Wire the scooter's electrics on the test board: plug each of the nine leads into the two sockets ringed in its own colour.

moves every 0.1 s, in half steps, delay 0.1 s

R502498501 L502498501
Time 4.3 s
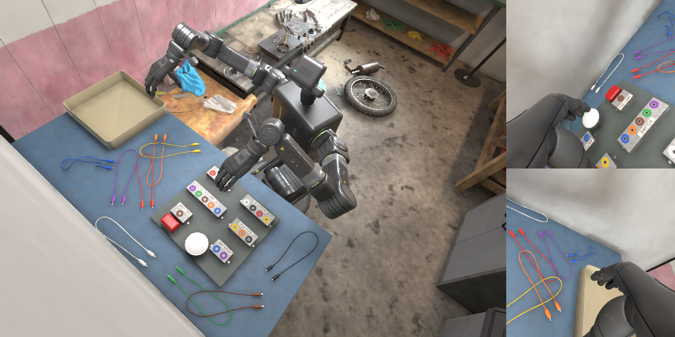C557 R442702461500600500415500448096t515488623i521606624m504606625r487607622l472604602e481699535 L510704370500600500585500552096t515512623i521394624m504394625r487393622l472396602e592689344

Lm500502500
Li498500500m500519499r500511501l500502501
Li496500500m500544485r500542494l502524507
Li495500500m501556462r502564467l506554496
Lm502543456r503553448l507562468
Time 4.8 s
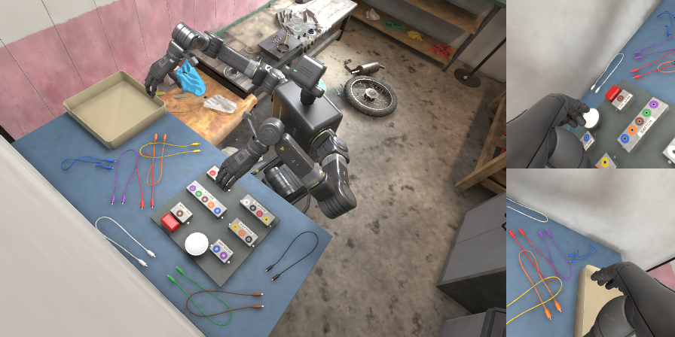C557 R442703461500600500415500448096t515488623i521606624m504606625r487607622l472604602e481699535 L510704370500600500585500552087t515512623i518395624m504425619r487420621l473409607e592689344

Li498500500m502520467r502526452l504540454
Lm501505486l502514464
Lm501502493r500500492
Lm500500495l501500497
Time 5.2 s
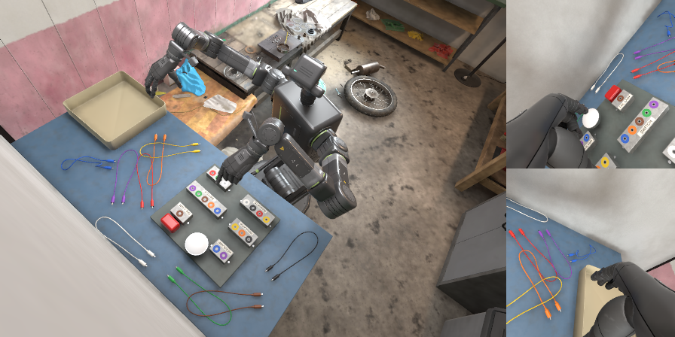C557 R442703461500600500414500448096t515488623i521606624m504606625r487607622l472604602e481699535 L510704370500600500585500552071t515512623i516395624m506456579r490460569l478461566e592689344

Rm500498500 Lr500499499l501500498
Ri498500500m500481499r500489501l500498501 Ll501500498
Ri496500500m500456485r500458494l502476507
Ri495500500m502444462r502436467l506446496 Ll500500498
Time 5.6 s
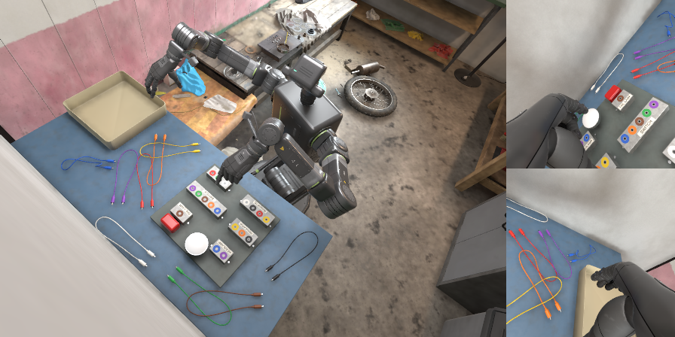C557 R442703461500600500414500448096t515488623i520606624m504596625r487601622l472603603e481699535 L510704370500600500585500552072t515512623i516395624m506456574r490460567l479462562e592689344

Ri496500500m502457456r503447447l507438468
Rm502480467r502475452l504460454
Rl502486464 Ll500499499
Rm500498493r500500493
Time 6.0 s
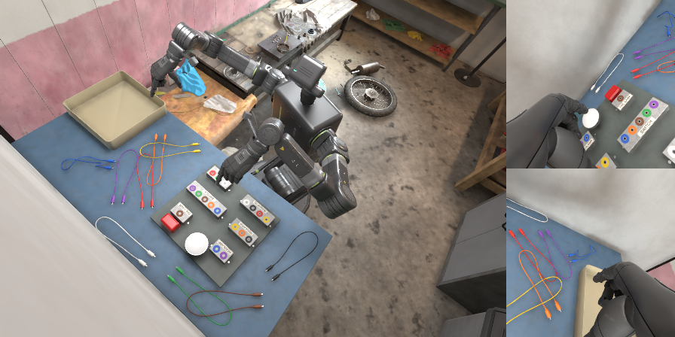C557 R442702461500600500414500448072t515488623i516605624m506544580r490540571l478538570e481699535 L510704370500600500585500552072t515512623i516395624m506456574r490460566l479462561e592689344

Ri500497501m500500495r500500497l501501493
Rt500506501i500489501 L507502490t500494501i499506501
Rt500511502i500484500 L515508473499500502500t500489501i499511501
Rt500512501i500486496l500500499 L525518447500500508500t500488501i500511501
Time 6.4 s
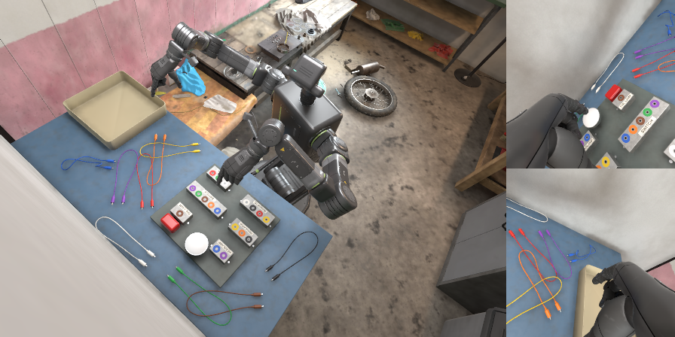C557 R442703461500600500414500448065t515491624i515598625m506544574r490540566l479539560e481699535 L511705369500600500585500552067t515509624i515398625m506456574r490460566l478461560e593690343

Rt500511500i500488489 L537528423500502515500t500489500i500512496
Rt500510494i501488484 L546534410499502519500t500490494i500513488
Rt500511487i501489487 L547534408500502521500t500488487i501514483
Rt501512483i501490493 L545534409500502521500t500488483i501511486e603556484
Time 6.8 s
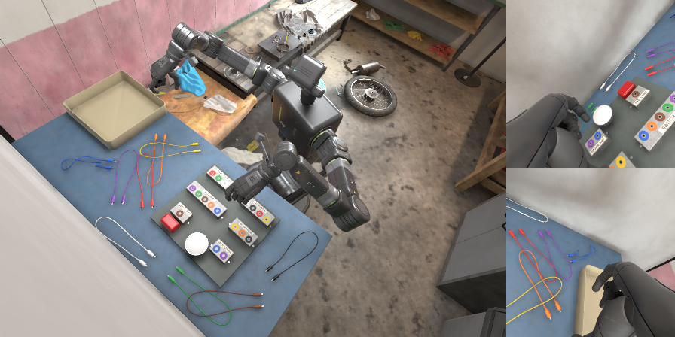C557 R442703461500600500415500448044t515504624i516581615m506544574r490540566l478539559e481700535 L517710355491600500586508551046t515496624i515414621m506456574r490460566l478461560e607699337

Rt501510487i501491498 L545534409499502519500t501491487i502510493
Rt501511493i500494500 L543534409499502519500t501489493i501510498
Rt501510498i501495500 L543536409499502519500t501490497i501510500
Rt501511499i501495500 L543534409500502521500t501489499i500505500
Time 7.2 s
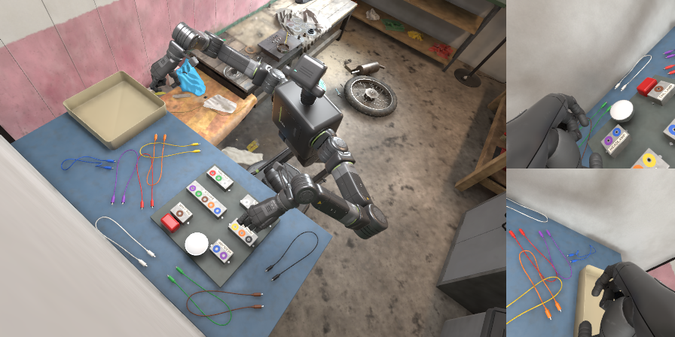C557 R443702461500600500414500448022t517519607i517569608m506544574r490540566l478539559e481699535 L527719333475597500584522549022t516481607i517430607m506456574r490460566l478461560e628711335

Rt500501499i501496498 L544534411500502521500t500495500i500500501
Rt500509496i502488494m500500497r500500498l501500498 L540532418499502519500t500497498i501507497m500500499r500500498l501500498
Rt500498500i500499500m501500500r500500501l501500500 L535526430498500515500t499505500i500502500m500500501r500500499l501500500
R501498502t500501501m500500501r500500501 L525518449499500511500t501500500m500500501
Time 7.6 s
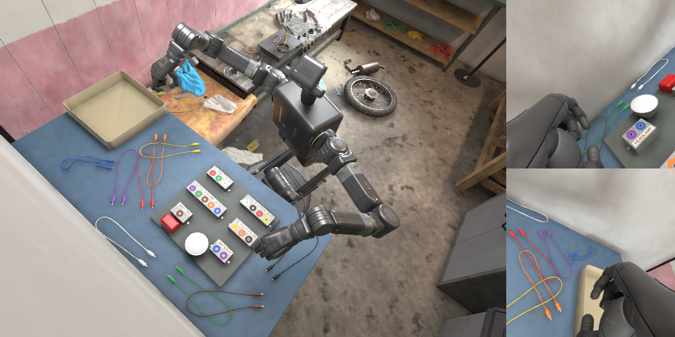C557 R443702461500600500414500448009t517528605i519561605m506544573r490540565l479539559e481699535 L535726314462592499581534548012t517473606i518435607m506457574r490459566l479461559e644719339

Rt500500501i499501502m500500502r500500501l500500501 L516512467500500506500t500497500i500503500m500500501l500500501
Rt501511496i502490495m500500498r500501498l500500498 L508504483t501486495i502512494m500500497r500500498l500500498
Rt500502500i499501500m500500501r500501500l500500501 Lt500498500i500499500m500500499r500500501l500501500
Rm500500501r500500501l500500501 L502498501r500500501l500500501
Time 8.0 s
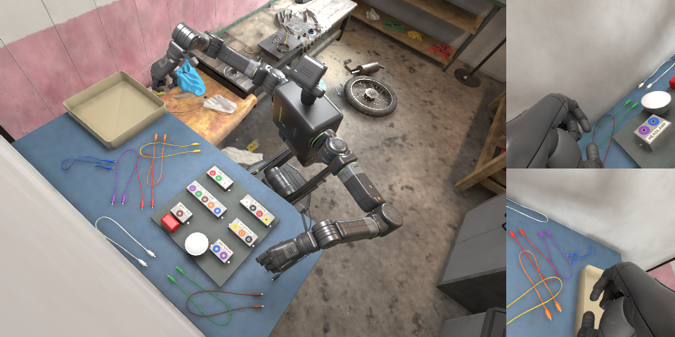C557 R443702460500600500414500448003t518532604i519558605m506543573r490540565l479539558e481699535 L538729308458591499579537548003t517467604i519442605m506457573r490460565l479461559e649720341

Rl500500501 Lt500505503m500500502l500500501
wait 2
L501496504
R502496506 L502494506
hold
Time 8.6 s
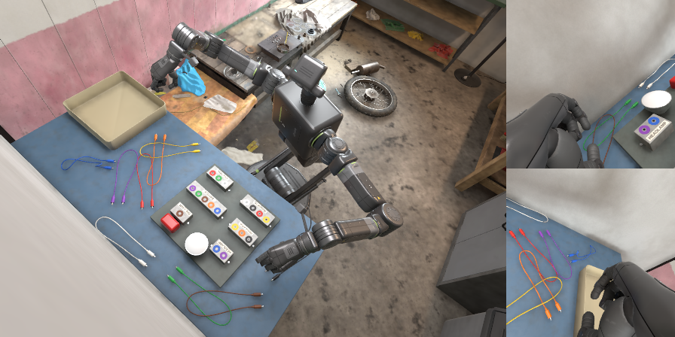C557 R443702460500600500415500448010t517529606i518565607m506543575r490540566l478539560e481699535 L538729308458591499579537548010t517471606i518435607m506457574r490460566l478461560e649720341

hold
hold
hold
B500500503
B501500511
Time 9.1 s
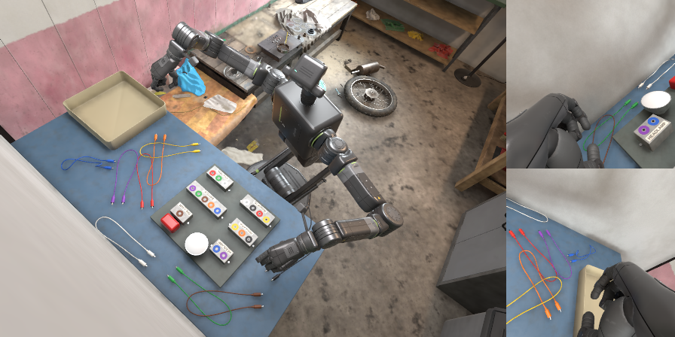C557 R443702461500600500414500448010t517529606i518565607m506543575r490540566l478539560e481699535 L538728308458591499579537548010t517471606i518435608m506457574r490460566l478461560e649720341

B502500521
B502501532
B502501542
B503501551
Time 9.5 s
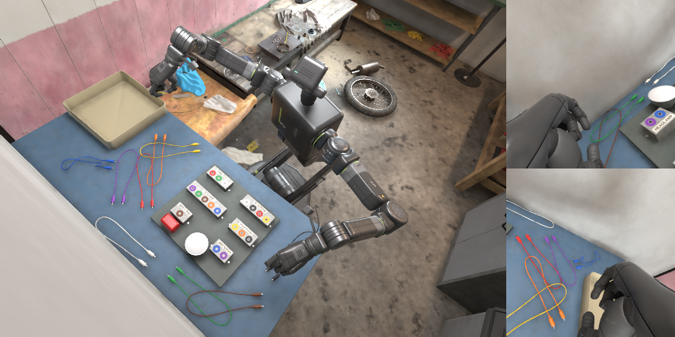C557 R443702451500600500418500443010t517529606i518565607m506543575r490540566l478539560e477699528 L547728305458591497577537553010t517471606i518435608m506457574r490460566l478461560e656720344

B504502558
B505502565
B505502569
B505502574
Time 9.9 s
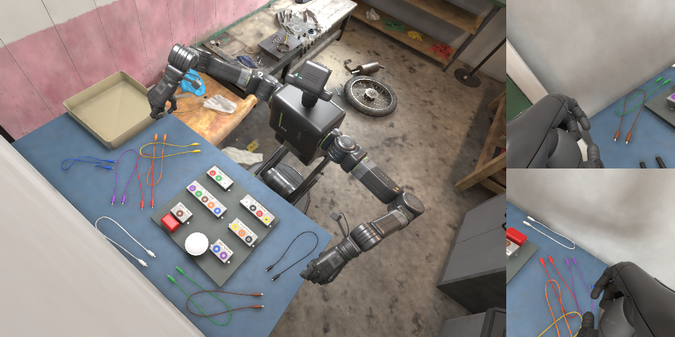C557 R448702423500600500429500430010t517529606i518565607m506543575r490540566l478539560e468699504 L576728297459591489566537565010t517471606i518435608m506457574r490460566l478461560e676720355

B505502578
B505502580
B505502579
B505502576
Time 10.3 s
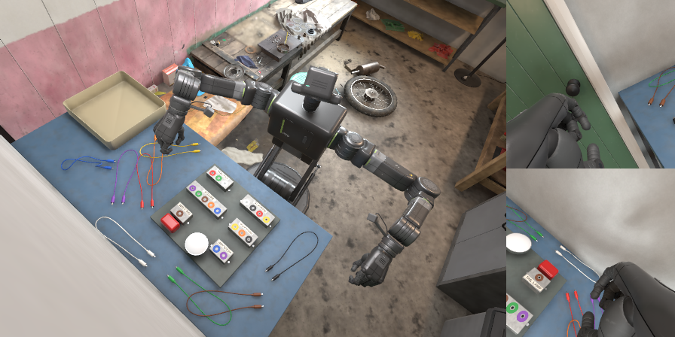C557 R461702388500600500447500415010t517529606i518565607m506543575r490540566l478539560e462699472 L616728295463591480549537579010t517471606i518435608m506457574r490460566l478461560e700720374

B505502573
B505502568
L499496502 B504501563
B503501555
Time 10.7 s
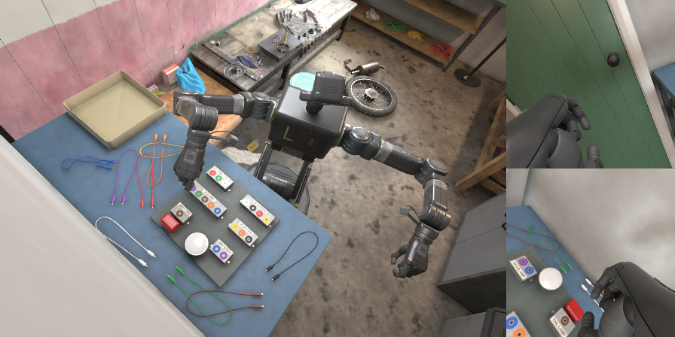C557 R482702358500600500467500405010t517529606i518565607m506543575r490540566l478539560e464699439 L653728301468591473530537588010t517471606i518435608m506457574r490460566l478461560e717720398

B503501546
B503501537
B502501527
B501501517
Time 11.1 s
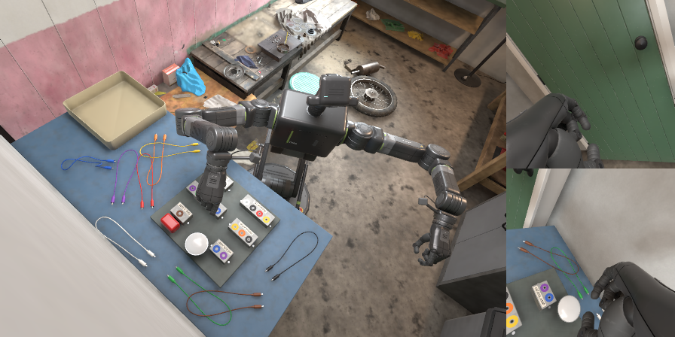C557 R499702341500600500482500402010t517529606i518565607m506543575r490540566l478539560e469699419 L677728310473591468517537591010t517471606i518435608m506457574r490460566l478461560e726720415

hold
hold
hold
hold
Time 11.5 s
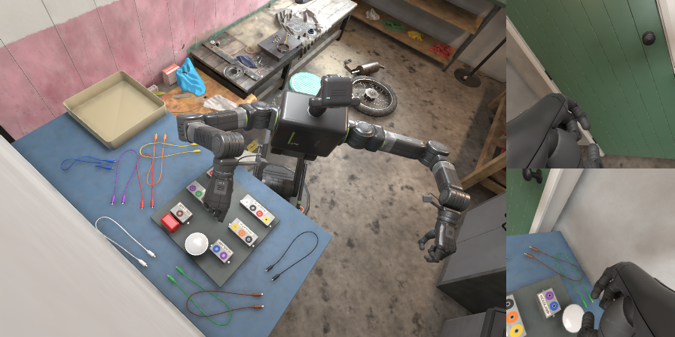C557 R503702338500600500485500401010t517529606i518565607m506543575r490540566l478539560e471699415 L682728313474591467514537592010t517471606i518435608m506457574r490460566l478461560e727720419

hold
hold
hold
R502498501499500498500
R510500499500498494500
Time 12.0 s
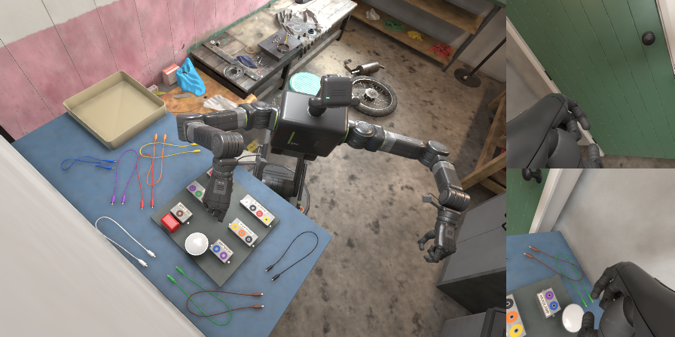C557 R503702338500600500485500401010t517529606i518565607m506543575r490540566l478539560e471699415 L681728313474591467514537592010t517471606i518435608m506457574r490460566l478461560e727720418

R522504496499498490500e501500498
R531506493500496485500e502496499
R540506493501496481500e503496497
R547506491501496475500e505496495
